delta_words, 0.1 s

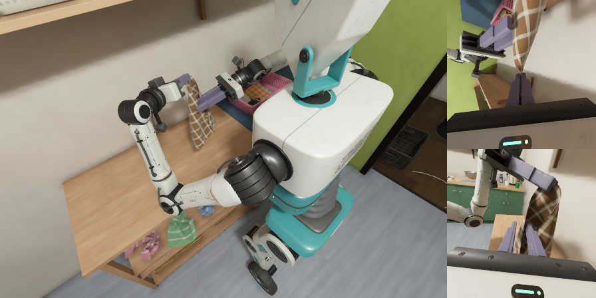R -137 450 618, -87 26 -42, -44 0 90, 25. L -164 348 643, 34 19 92, -91 31 28, 2. Base. Camera 773, -7 75 66, 100 9 0

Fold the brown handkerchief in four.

R right 3 down 16 away 1 ccw 1 L tipaway 0 close 2 B500500500
